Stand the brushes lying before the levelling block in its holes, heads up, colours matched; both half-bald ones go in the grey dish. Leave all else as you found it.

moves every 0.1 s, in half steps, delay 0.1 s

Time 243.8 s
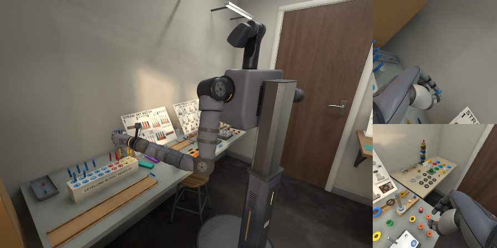C519 R613597620461590517541500591005t515532625i515561625m507543574r490540566l479539559e688548542 L401590472459499591591501541000t515463624i516443626m506456571r490459563l479460557e519607419

L428502448492470479500
L429502438488462481500
L446502432485458483500
L478502427486458489500
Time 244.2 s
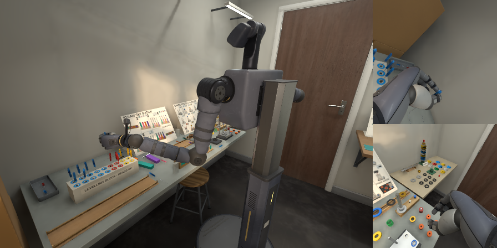C519 R613597620461590518541500591005t515532625i515561625m507543574r490540566l479539559e688548542 L386591459438512578577493563000t515463624i516443626m506456571r490459563l479460557e512608443

L508504428487464493500
L525506444491476497500e529500519
L527506465e531506485
L515504484e519504482
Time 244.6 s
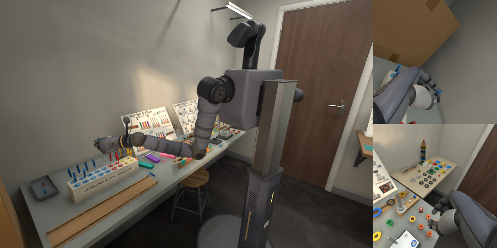C519 R613597620461590518541500591005t515532625i515561625m507543574r490540566l479539559e688548542 L390593447426519564565495576000t515463624i516443626m506456571r490459563l479460557e516608449

L504502496499500501500e507502493
Le501500499
hold
L500504500
